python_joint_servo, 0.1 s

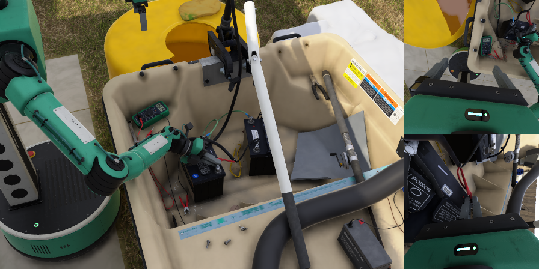R joints 51 55 -88 97 -3 -62 15, 654 -407 169, 76 -34 -55, 50 -23 84, 6. L joints 108 18 -85 100 -71 97 -96, 501 -9 580, 0 0 -100, 0 -100 0, 110. Torso joints 520. Camera 290 -1375 1436, 21 65 -73, 95 -31 -1
right.servo_j([0.885, 0.961, -1.540, 1.688, -0.052, -1.074, 0.270])
right.gripper.move(0.006)
left.servo_j([1.890, 0.313, -1.489, 1.737, -1.241, 1.693, -1.684])
left.gripper.move(0.110)
torso.move(0.520)

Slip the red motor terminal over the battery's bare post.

right.servo_j([0.879, 0.955, -1.540, 1.677, -0.058, -1.067, 0.276])
right.gripper.move(0.000)
left.servo_j([1.889, 0.312, -1.489, 1.735, -1.241, 1.694, -1.685])
